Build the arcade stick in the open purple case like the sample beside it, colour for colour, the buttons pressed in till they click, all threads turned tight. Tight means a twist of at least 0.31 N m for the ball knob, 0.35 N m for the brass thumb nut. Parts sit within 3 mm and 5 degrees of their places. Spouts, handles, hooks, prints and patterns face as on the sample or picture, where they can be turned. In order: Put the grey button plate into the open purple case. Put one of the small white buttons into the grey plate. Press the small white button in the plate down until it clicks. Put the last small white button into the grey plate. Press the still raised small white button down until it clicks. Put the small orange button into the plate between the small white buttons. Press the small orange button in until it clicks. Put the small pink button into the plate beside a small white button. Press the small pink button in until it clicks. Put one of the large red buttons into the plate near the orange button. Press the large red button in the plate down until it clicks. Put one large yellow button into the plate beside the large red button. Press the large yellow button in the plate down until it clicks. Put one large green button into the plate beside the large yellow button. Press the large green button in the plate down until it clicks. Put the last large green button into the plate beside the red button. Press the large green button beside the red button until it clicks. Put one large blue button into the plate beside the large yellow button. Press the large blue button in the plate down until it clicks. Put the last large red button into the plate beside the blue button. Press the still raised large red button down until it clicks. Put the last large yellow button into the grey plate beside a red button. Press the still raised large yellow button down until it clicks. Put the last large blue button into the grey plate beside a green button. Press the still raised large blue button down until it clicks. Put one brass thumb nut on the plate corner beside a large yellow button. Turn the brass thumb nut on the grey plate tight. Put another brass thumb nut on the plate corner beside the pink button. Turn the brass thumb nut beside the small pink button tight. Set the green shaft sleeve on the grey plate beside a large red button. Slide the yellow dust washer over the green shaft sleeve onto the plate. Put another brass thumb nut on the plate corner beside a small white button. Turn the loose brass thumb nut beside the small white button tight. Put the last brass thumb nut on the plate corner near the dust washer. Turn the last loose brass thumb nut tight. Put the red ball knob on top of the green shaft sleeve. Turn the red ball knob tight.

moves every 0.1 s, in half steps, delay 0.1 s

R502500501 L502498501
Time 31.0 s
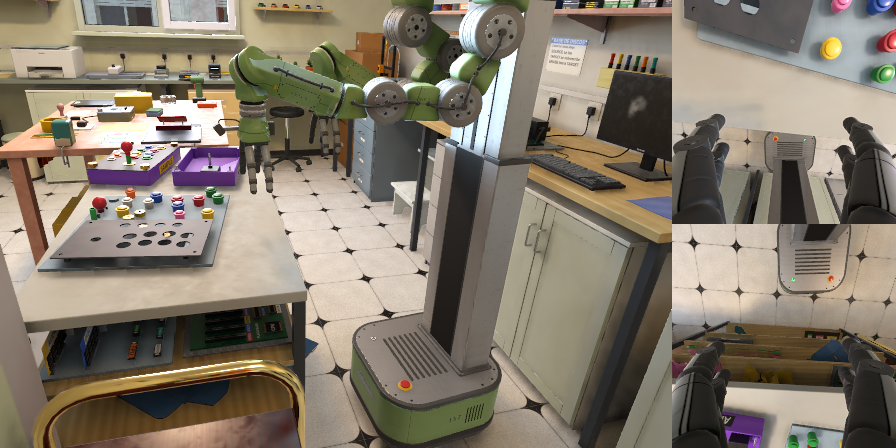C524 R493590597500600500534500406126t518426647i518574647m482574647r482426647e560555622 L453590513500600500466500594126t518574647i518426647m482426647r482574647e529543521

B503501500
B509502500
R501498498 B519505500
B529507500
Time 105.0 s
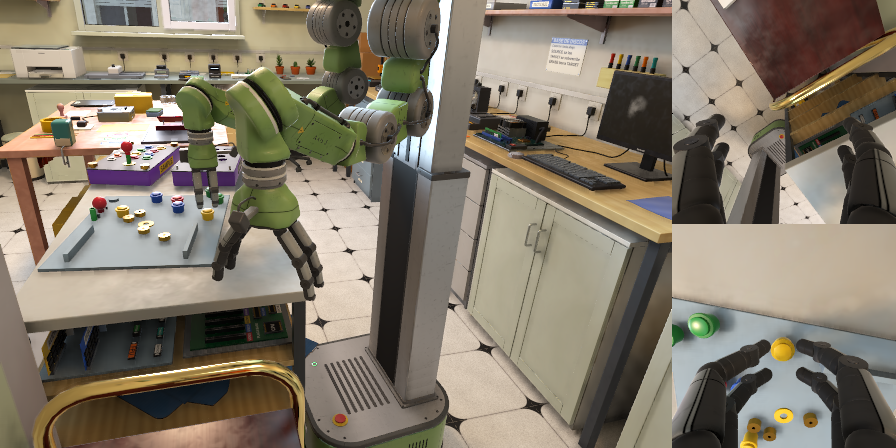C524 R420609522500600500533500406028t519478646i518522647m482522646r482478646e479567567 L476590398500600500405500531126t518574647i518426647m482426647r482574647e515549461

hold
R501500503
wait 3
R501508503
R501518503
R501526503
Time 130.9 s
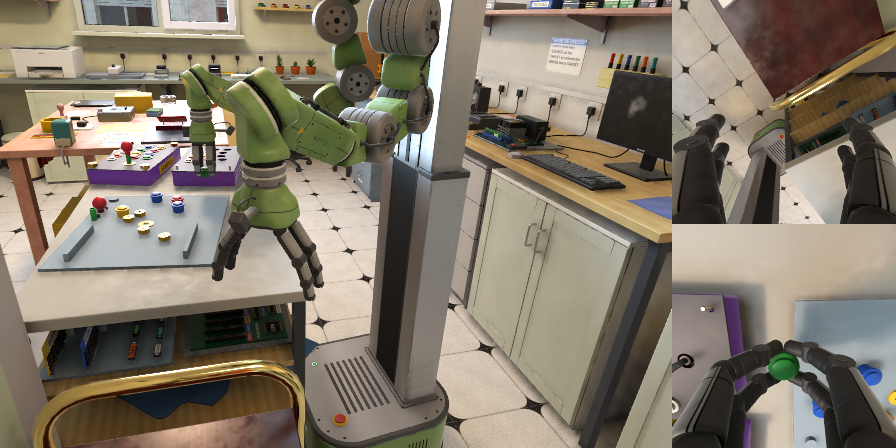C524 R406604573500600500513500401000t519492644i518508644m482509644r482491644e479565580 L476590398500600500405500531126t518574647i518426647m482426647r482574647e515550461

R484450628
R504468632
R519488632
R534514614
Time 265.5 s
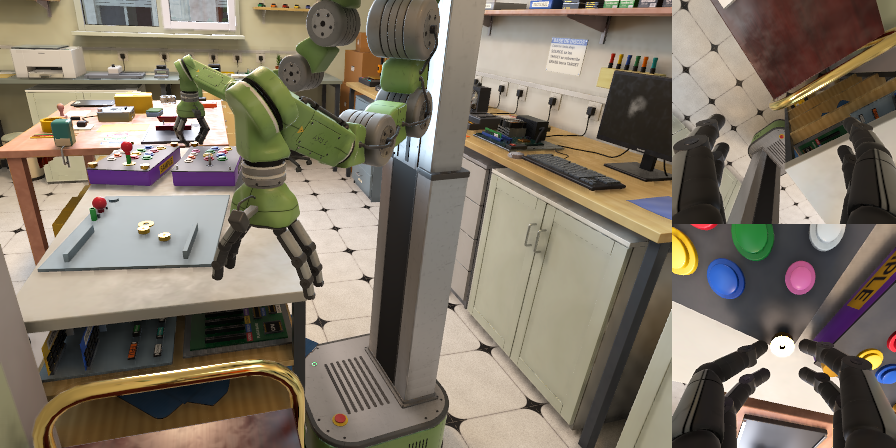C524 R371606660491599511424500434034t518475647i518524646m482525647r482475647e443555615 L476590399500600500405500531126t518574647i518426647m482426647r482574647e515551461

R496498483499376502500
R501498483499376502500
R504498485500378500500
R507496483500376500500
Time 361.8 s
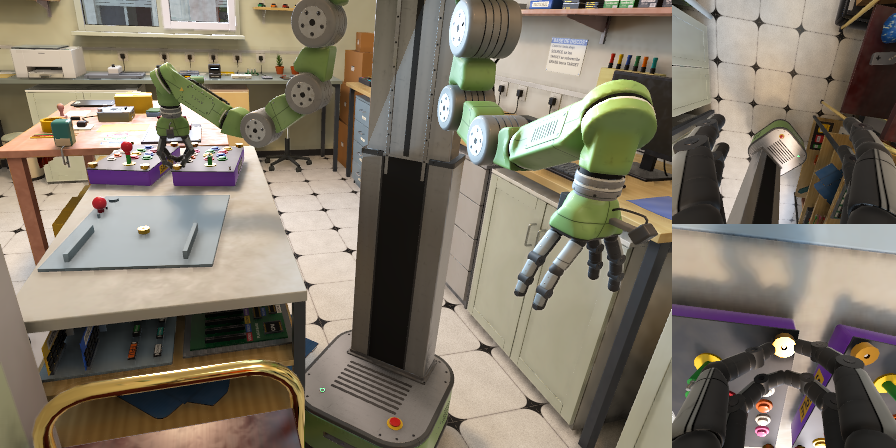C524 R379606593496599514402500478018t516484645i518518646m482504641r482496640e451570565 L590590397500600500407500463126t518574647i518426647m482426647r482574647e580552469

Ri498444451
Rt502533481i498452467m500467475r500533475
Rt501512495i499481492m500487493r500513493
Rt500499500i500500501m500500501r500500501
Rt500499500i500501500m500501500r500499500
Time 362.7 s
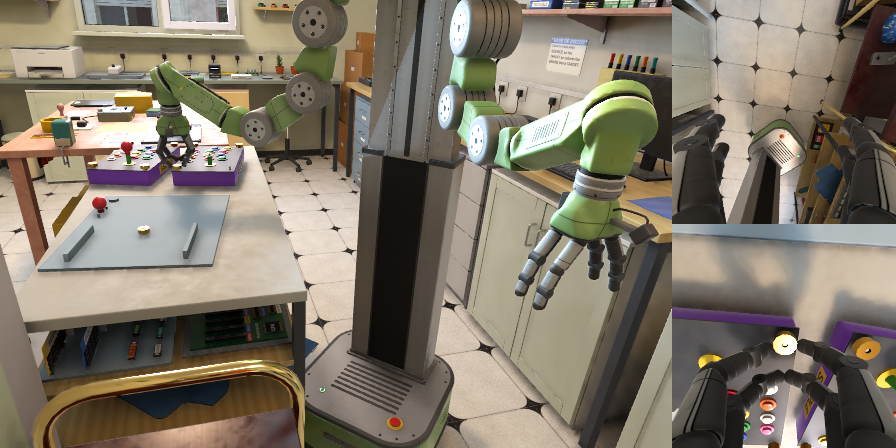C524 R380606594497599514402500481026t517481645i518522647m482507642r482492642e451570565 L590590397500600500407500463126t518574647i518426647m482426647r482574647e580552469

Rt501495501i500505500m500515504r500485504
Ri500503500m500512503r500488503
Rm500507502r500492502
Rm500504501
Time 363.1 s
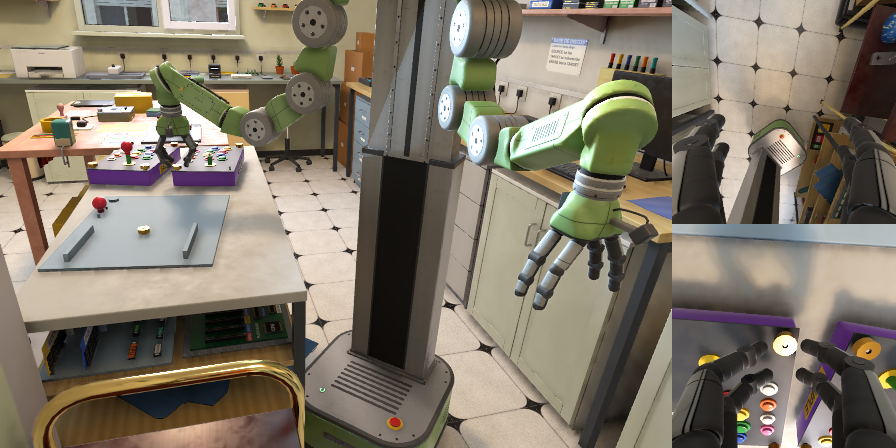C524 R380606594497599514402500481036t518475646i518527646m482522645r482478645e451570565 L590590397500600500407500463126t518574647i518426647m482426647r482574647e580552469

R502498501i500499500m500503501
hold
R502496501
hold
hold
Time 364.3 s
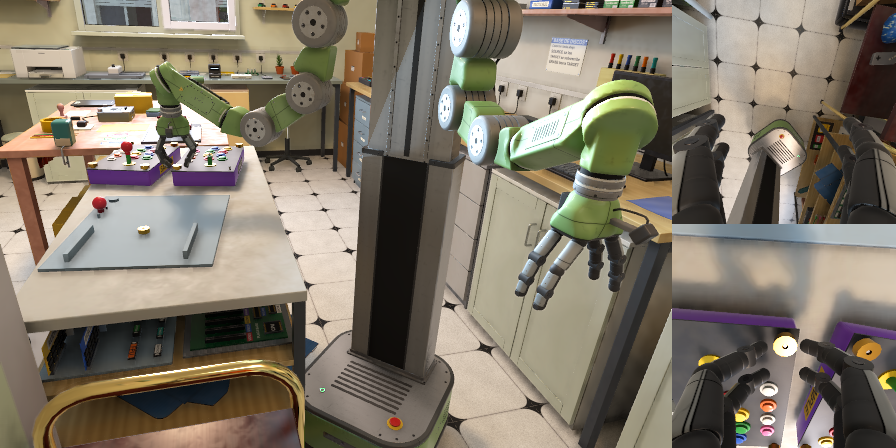C524 R380606594497599514402500481035t518475646i518526646m482526647r482475646e451570565 L590590397500600500407500463126t518574647i518426647m482426647r482574647e580552469

R502484496498498499500
R501472487496494498500m500499500
R499472461494482498500t501503499i500494499m500494498r500505499
R501484431495466496500t501500500i500499500m500499500r500500501
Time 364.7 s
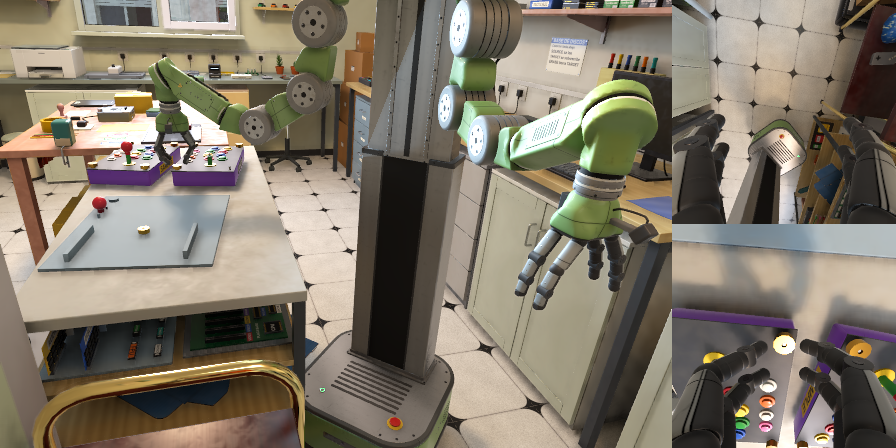C524 R379602592498599512403500478035t518475646i518526646m482525647r482475646e450569565 L590590397500600500407500463126t518574647i518426647m482426647r482574647e580552469

R503492401496454494500t500504499i500493498m500493498r500507498
R503500382497444492500t500499501i500502501m500503501r500498501
R503506371496440494500
R503508366496438494500m500504501
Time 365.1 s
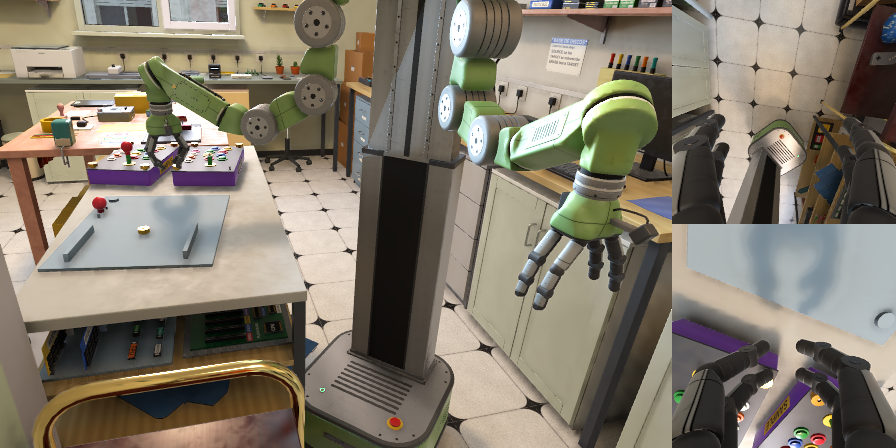C524 R380601570498600509416504446030t518476646i518522646m482522646r482478646e452567558 L590590397500600500407500463126t518574647i518426647m482426647r482574647e580552469

R505510365496438494500
R505510365496438494500
R505512365495438496500
R505510365493438495500
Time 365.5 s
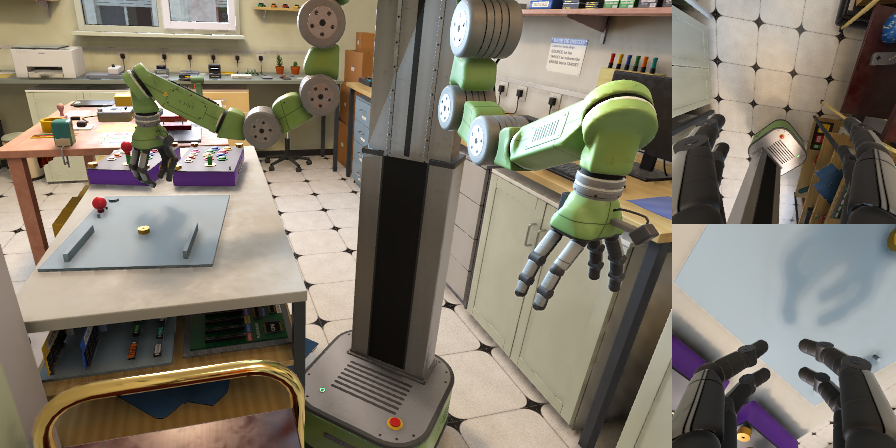C524 R381604542499600507448505415033t519475647i518524647m482525646r482475647e453567549 L590590397500600500407500463126t518574647i518426647m482426647r482574647e580552469

R506510363493438495500
R507508366494440498500
R509508378494444499500
R508506395494452499500
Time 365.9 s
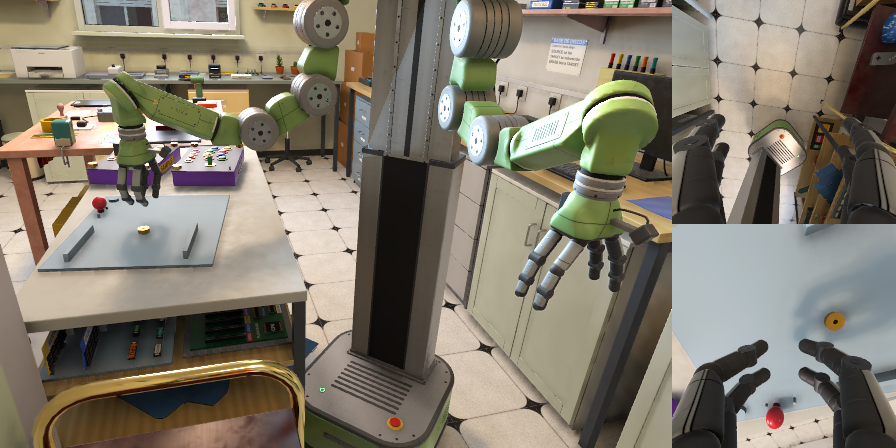C524 R382606514500600504489504401033t519475647i518525647m482525646r482475647e451566539 L590590397500600500407500463126t518574647i518426647m482426647r482574647e580552469

R506506420494464499500
R506506441494474499500
R504508469496484500500
R502506490
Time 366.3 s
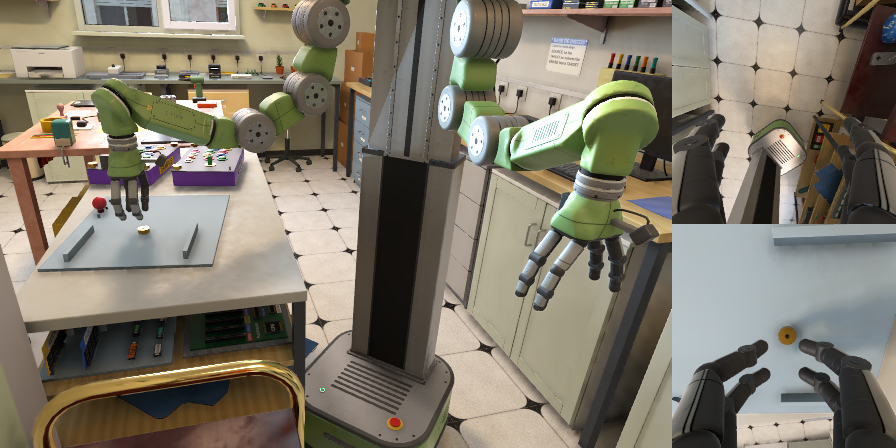C524 R384608498500600501513501401033t519475647i518525647m482525646r482475647e450565532 L590590397500600500407500463126t518574647i518426647m482426647r482574647e580552470

R500502500
Re502472501
hold
Re502472501
Re502470501
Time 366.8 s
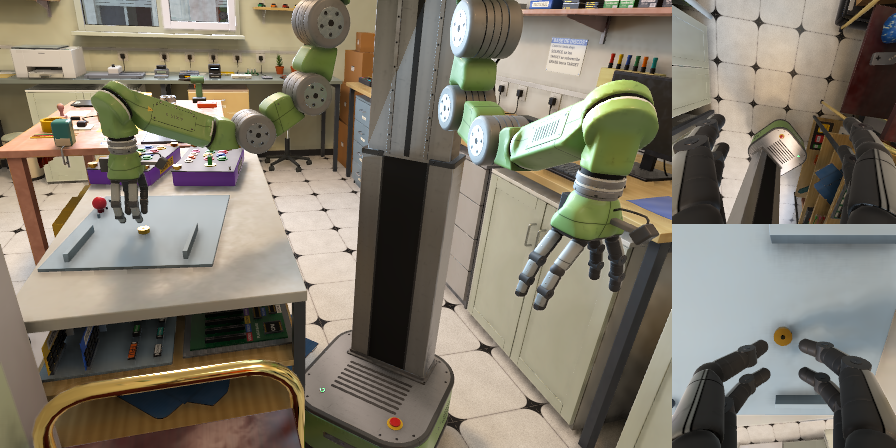C524 R383609497500600500515500401033t519475647i518525647m482525646r482475647e450566532 L590590397500600500407500463126t518574647i518426647m482426647r482574647e580552470

Re502470501
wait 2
R502508501
R502518501
R502528501
R501532503
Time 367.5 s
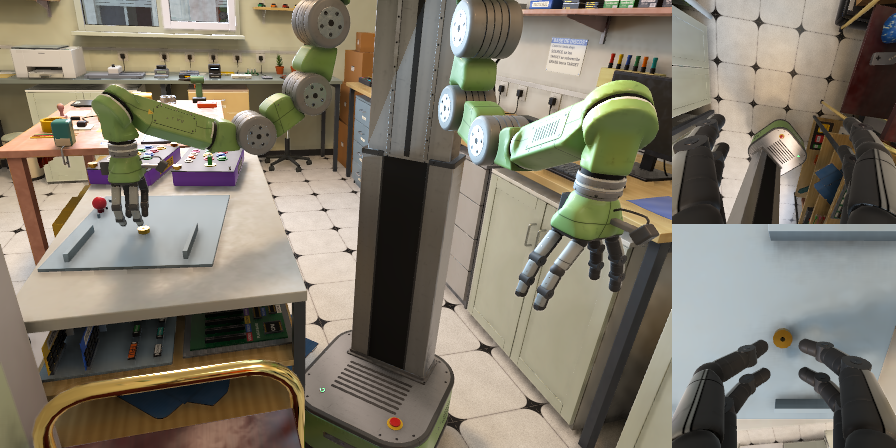C524 R383611497500600500515500401033t519475647i518525647m482525646r482475647e450567532 L590590397500600500407500463126t518574647i518426647m482426647r482574647e580552470

R501530503
R501522503t500503500i500497500m500498500r500503500
R502514501t500508500i500491500m500492500r500509500
R502508501t500507500i500494500m500494500r500506500
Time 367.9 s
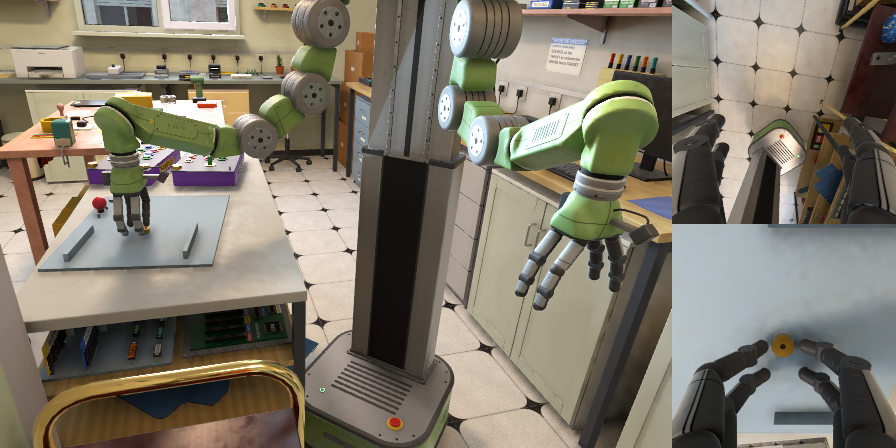C524 R384617497500600500515500401031t519477647i518523647m482524646r482476647e451569532 L590590397500600500407500463126t518574647i518426647m482426647r482574647e580552469

Rt500505499i500492498m500492498r500508498
Rt500509496i500486494m500487495r500513494
Rt500514494i500478490m500480491r500520491
R499500502t500515494
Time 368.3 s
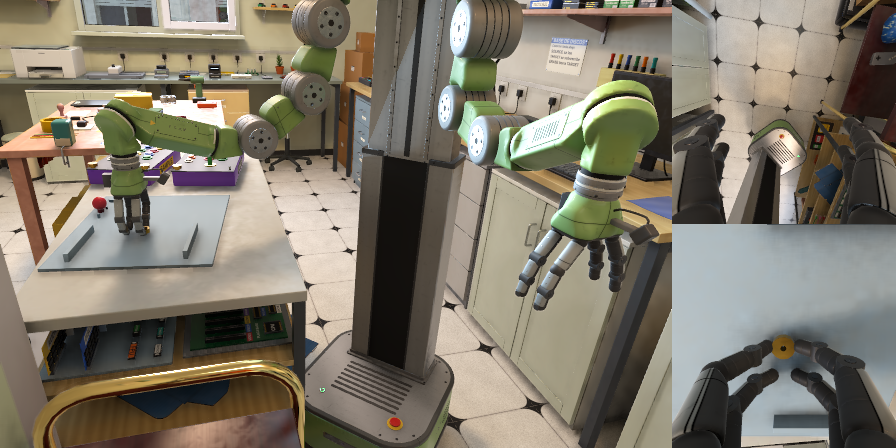C524 R384618497500600500515500401020t519482646i518518646m482512644r482489644e451569532 L590590397500600500407500463126t518574647i518426647m482426647r482574647e580552470

Rt500516494i500477491m500488495r500512495
Rm500491497r500509497
R503496503500498500500
R502488510500492500500
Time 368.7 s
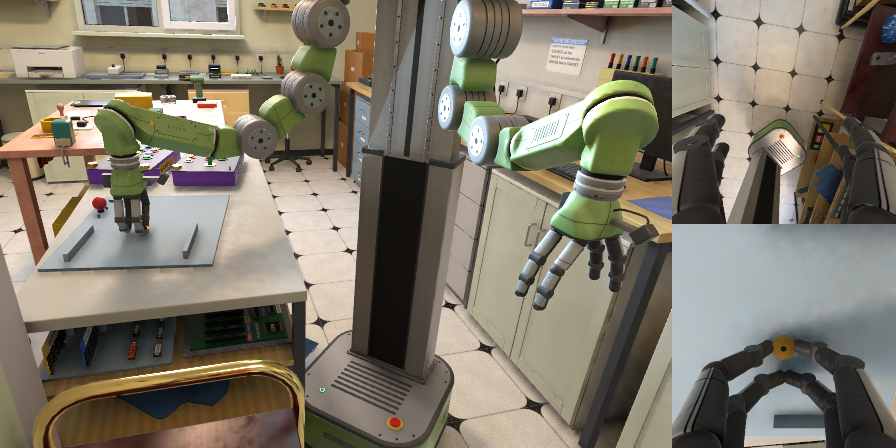C524 R383618497500600500515500401019t519482646i518518646m482506642r482495642e451569532 L590590397500600500407500463126t518574647i518426647m482426647r482574647e580552469

R505478519500484500500
R509476539500466500500
R516478559500448500500
R522480581500428500500
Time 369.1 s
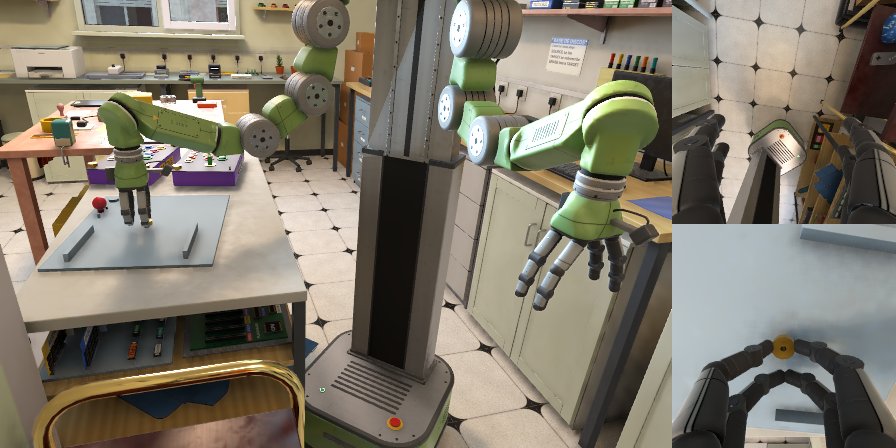C524 R385615502500600500532500405019t519482646i518517646m482506642r482495642e452569534 L590590397500600500407500463126t518574647i518426647m482426647r482574647e580552470

R529480595501416498500
R538482605501408498500
R545482608501406498500
R550482611502406501500
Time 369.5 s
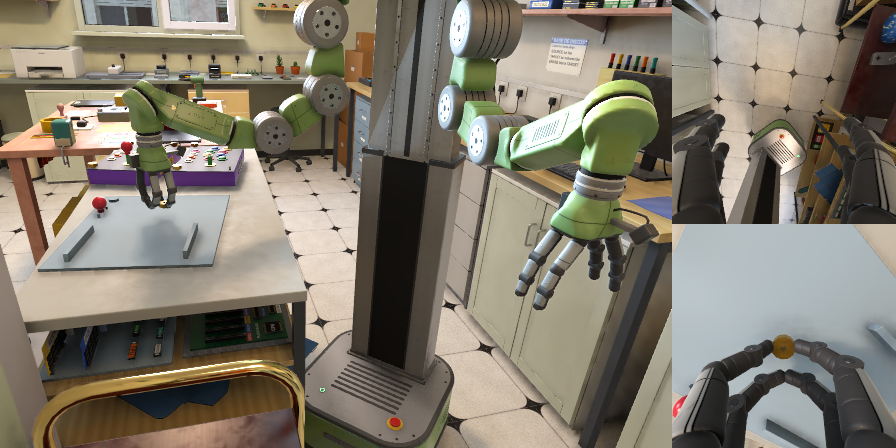C524 R391611522500600499580500439019t519482646i518517646m482506642r482495642e460569543 L590590397500600500407500463126t518574647i518426647m482426647r482574647e580552469

R554480612502406501500
R560482615503408499500
R564482614503410499500
R568484616503412499500
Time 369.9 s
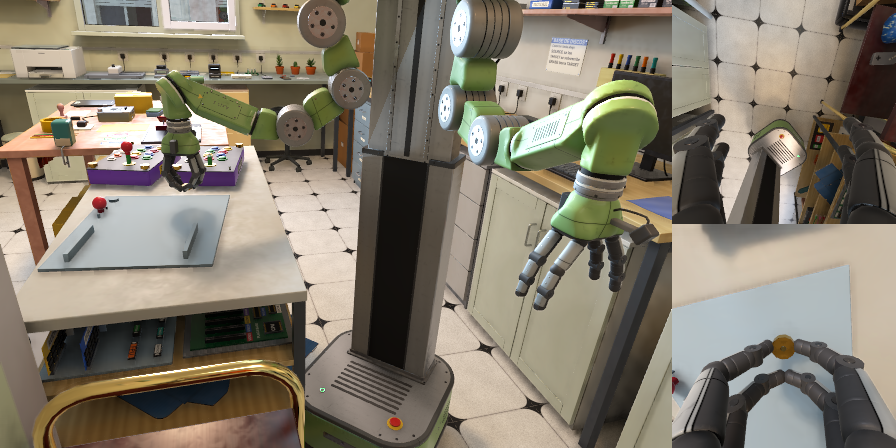C524 R402607545499600499600501500019t519482646i518517646m482506642r482495642e474565551 L590590397500600500407500463126t518574647i518426647m482426647r482574647e580552469

R570484617503412499500
R572484616501414498500
R573484614503418499500e545482496
R566486605503426499500e530496491
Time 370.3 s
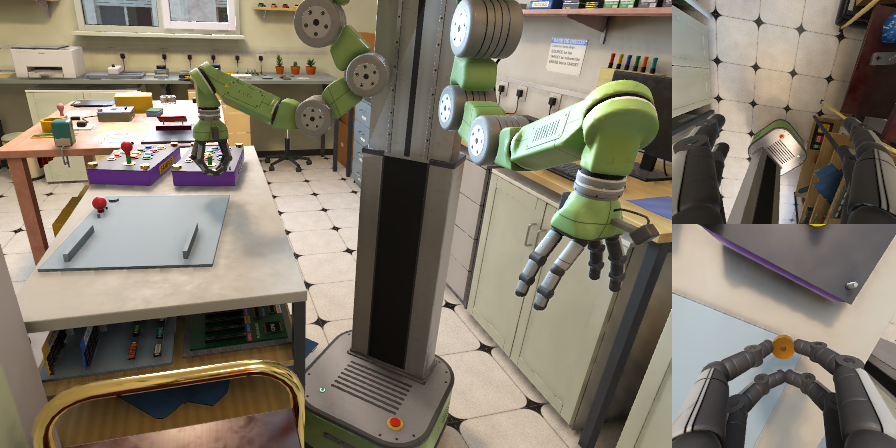C524 R416603568499600499582501558019t519482646i518517646m482506642r482495642e488559553 L590590397500600500407500463126t518574647i518426647m482426647r482574647e580552469

R557490590503436499500e518500493
R545496572503450499500e509498493
R534502554503464499500e504498495
R519506532501480498500e501498498
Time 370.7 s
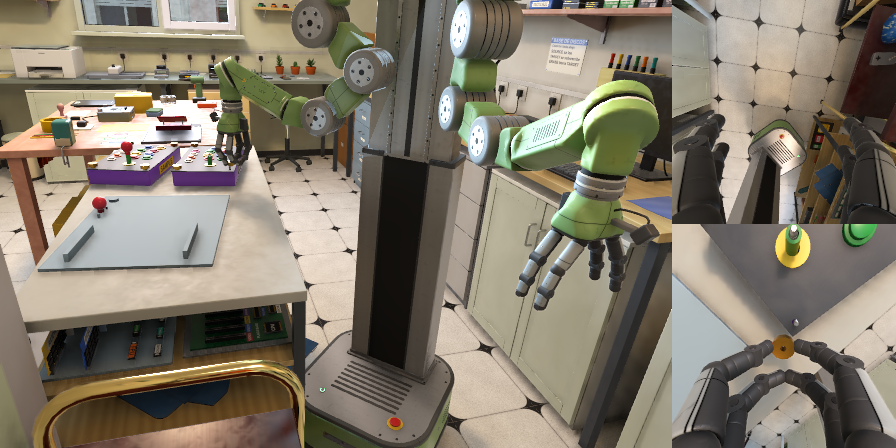C524 R427602585499600500551501586019t519482646i518517646m482506642r482495642e493559551 L590590397500600500407500463126t518574647i518426647m482426647r482574647e580552469

R507508514501492498500e498500499
Re500502500
hold
hold
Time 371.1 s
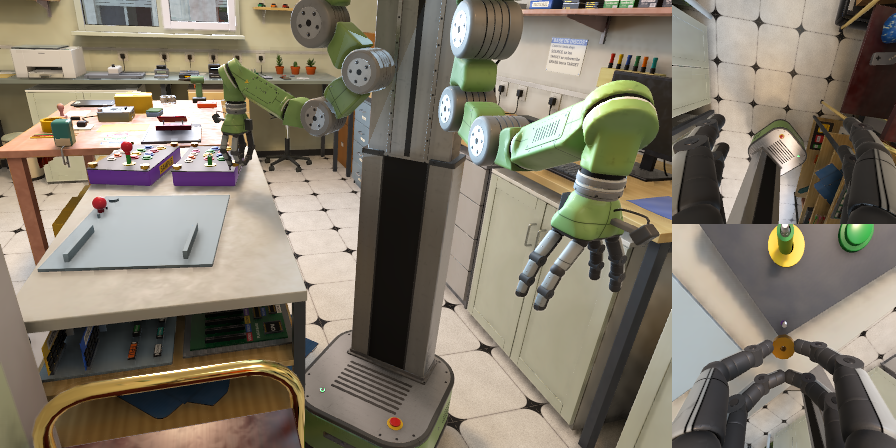C524 R428603588500600500546500589019t519482646i518517646m482506642r482495642e493559551 L590590397500600500407500463126t518574647i518426647m482426647r482574647e580552469

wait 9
R498500504
hold
R501500503
hold
R499500502
R490502509
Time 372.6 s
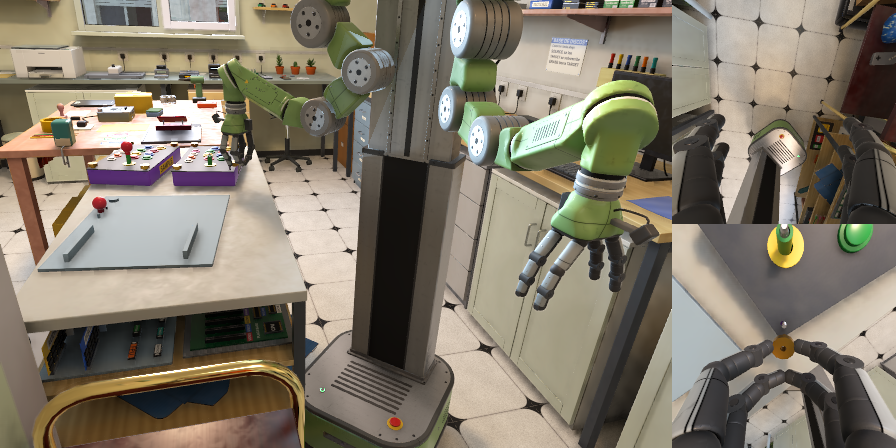C524 R428603588500600500546500589019t519482646i518517646m482506642r482495642e493559551 L590590397500600500407500463126t518574647i518426647m482426647r482574647e580552469

R480502515
R478502517
R484502513
R491500507
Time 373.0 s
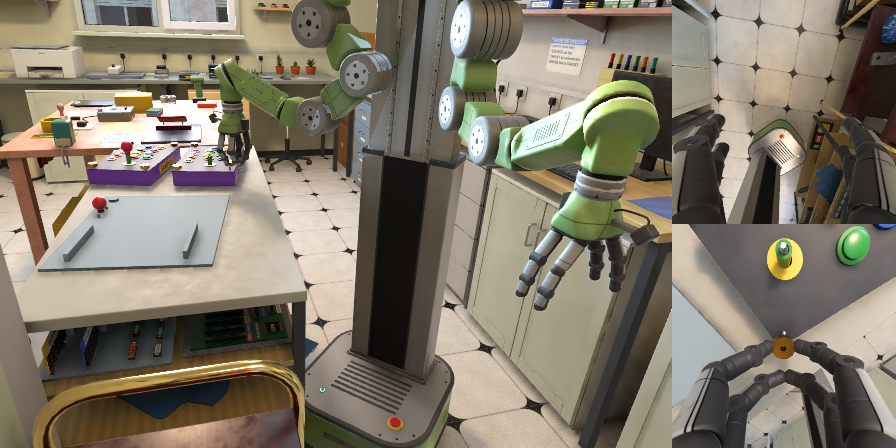C524 R425603590500600500546500589019t519482646i518517646m482506642r482495642e490559553 L590590397500600500407500463126t518574647i518426647m482426647r482574647e580552469

R496500505
R499502502
R501506503
R501510503
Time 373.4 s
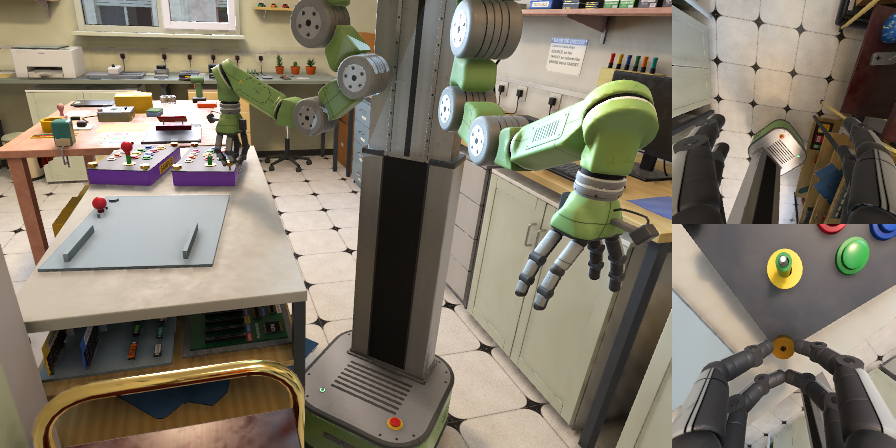C524 R423604590500600500546500589019t519482646i518517646m482506642r482495642e488559554 L590590397500600500407500463126t518574647i518426647m482426647r482574647e580552469

R501514503
R499512502
hold
hold
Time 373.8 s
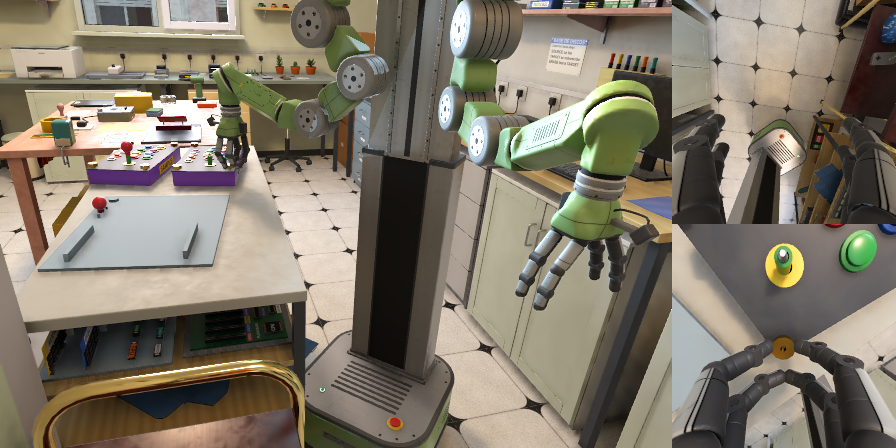C524 R424606591500600500546500589019t518482646i518517646m482506642r482495642e489560554 L590590397500600500407500463126t518574647i518426647m482426647r482574647e580552469

hold
R495502496500546500500
R491502492500594500500
R487502490500618500500
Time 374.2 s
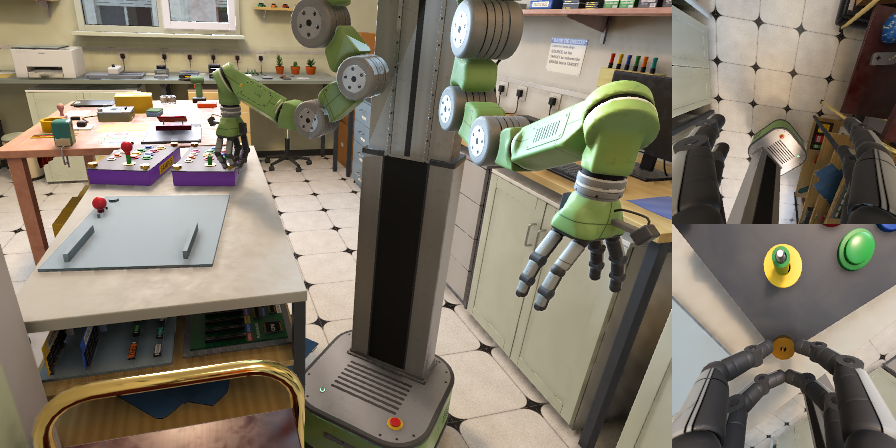C524 R423606590500600500555500583019t518482646i518517646m482506642r482495642e489561554 L590590397500600500407500463126t518574647i518426647m482426647r482574647e580552469

R483502493500620500500
R482502497498620499500
R482502501498622499500e483506508
R482502506500620500500e486496507
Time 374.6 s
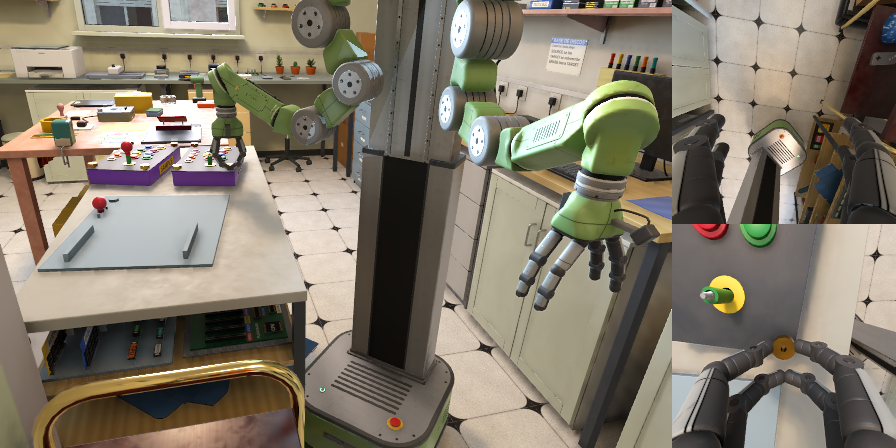C524 R420606588500600501599500514019t518483646i518518646m482506642r482495642e486566555 L590590397500600500407500463126t518574647i518426647m482426647r482574647e580552469

R483502508500620500500e486498507
R485502511499620502500e483502508
R487502514499620502500e485502509
R488502517500620500500e485500509
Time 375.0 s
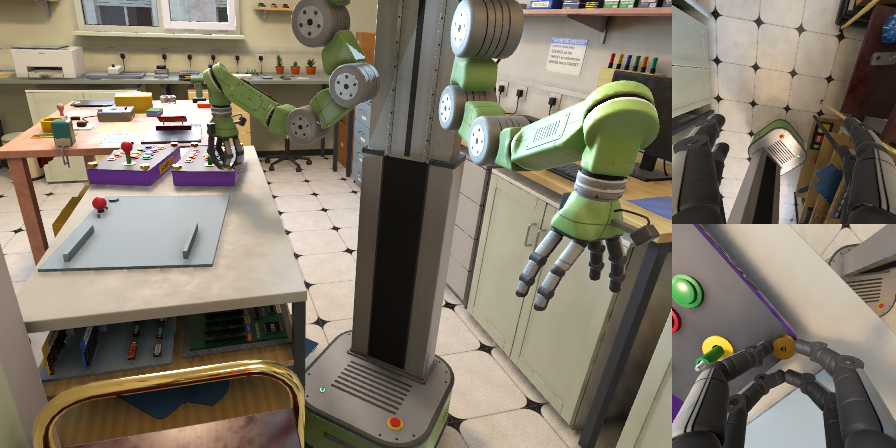C524 R417606589500600500575500434019t518483646i518518646m482506642r482495642e483566557 L590590397500600500407500463126t518574647i518426647m482426647r482574647e580552469

R492502518500620500500e487500510
R496502520499620502500e491500507
R500502520499620502500e495500507
R505502519500620500500e496502505
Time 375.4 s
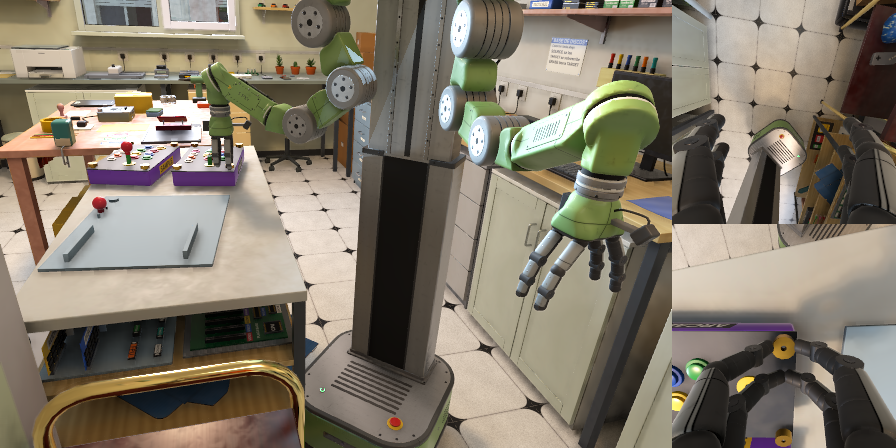C524 R416606592500600500500500400019t519483646i518518646m482506642r482495642e480565558 L590590397500600500407500463126t518574647i518426647m482426647r482574647e580552469

R507502518500620500500e498504504
R510502517500622500500e502504501
R513502514499622502500e507500499
R515502511499620502500e510502498
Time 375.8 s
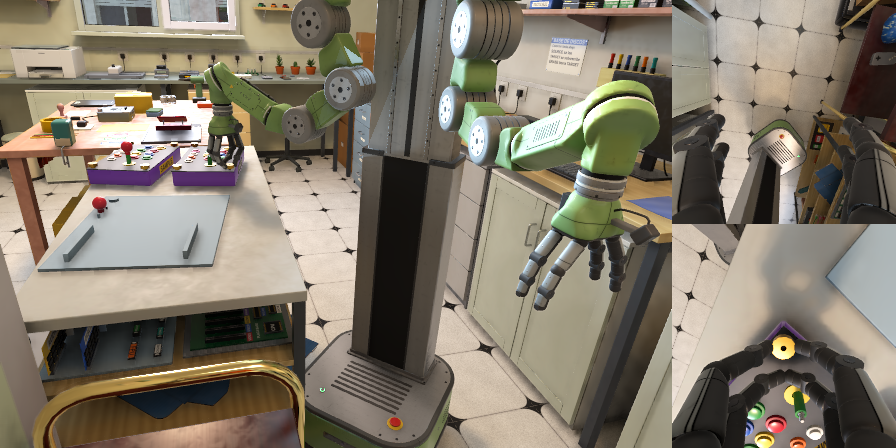C524 R417606596500600500425500434019t519483646i518518646m482506642r482495642e480566559 L590590397500600500407500463126t518574647i518426647m482426647r482574647e580552469

R517502507500620500500e511502494
R516502503500620500500e511504494
R517502501500622500500e515502491
R517502496500622500500e515500491
